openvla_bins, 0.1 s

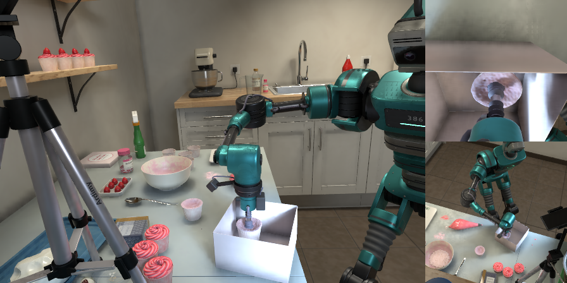R 92 216 731, 6 95 30, 12 -31 94, 0. Camera 477, -7 -95 -30

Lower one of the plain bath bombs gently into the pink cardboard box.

128 129 128 128 128 128 0
